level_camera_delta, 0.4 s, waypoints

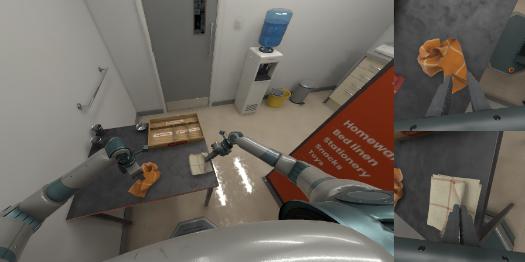R 68 804 415, -60 79 -12, 78 61 16, 4. L -296 686 261, 0 100 0, 66 0 -75, 31. Base. Head -12 50. Camera 1634, 0 77 64, 100 0 0

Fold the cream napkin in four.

R508503503500500500499 L500500500 B500500500
